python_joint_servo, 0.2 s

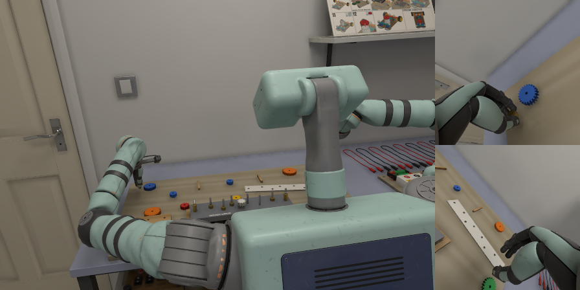R joints 118 85 -75 130 -129 96 -135, 498 -194 990, 0 0 -100, 100 -1 0, 24, tips 13 21 104, 20 58 105, 6 58 105. L joints 66 63 -21 78 78 -96 59, 685 410 883, 0 0 -100, -97 -25 0, 6, tips 13 -30 104, 20 -49 106, 5 -49 105. Torso joints 124. Base. Camera -299 228 1382, 93 -11 -36, -14 -99 -6
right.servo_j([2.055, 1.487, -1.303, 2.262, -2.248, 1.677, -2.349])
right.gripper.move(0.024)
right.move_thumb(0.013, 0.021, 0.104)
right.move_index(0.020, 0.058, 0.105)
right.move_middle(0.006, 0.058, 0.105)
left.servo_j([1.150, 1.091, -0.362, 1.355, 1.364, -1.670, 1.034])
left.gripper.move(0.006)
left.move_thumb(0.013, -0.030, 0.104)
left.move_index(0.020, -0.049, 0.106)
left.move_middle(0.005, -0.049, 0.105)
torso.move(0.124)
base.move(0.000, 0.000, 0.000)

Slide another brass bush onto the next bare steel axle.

right.servo_j([2.054, 1.486, -1.303, 2.261, -2.248, 1.676, -2.349])
right.move_thumb(0.013, 0.020, 0.104)
left.servo_j([1.130, 1.120, -0.382, 1.576, 1.437, -1.815, 1.273])
left.gripper.move(0.000)
left.move_thumb(0.014, -0.041, 0.101)
left.move_index(0.019, -0.043, 0.104)
left.move_middle(0.005, -0.044, 0.103)
